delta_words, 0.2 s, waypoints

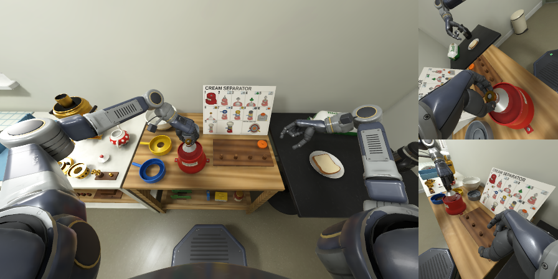R 341 477 362, -49 82 -30, -52 0 85, 32, tips 15 14 124, 15 79 125, 6 44 74, -10 40 66, -21 39 60. L -100 523 397, 0 100 0, -99 0 13, 22, tips 15 -28 124, 24 -66 125, 5 -65 126, -10 -43 56, -22 -42 51. Base. Head 0 52. Camera 711, 0 79 61, 100 0 0

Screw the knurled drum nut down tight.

R right 0 close 1t500500500m500500500r500500500l500500500 L near 1 cw 26 close 15t501490497i499504499m501506498r500500500l501500500 B500500500 E501500
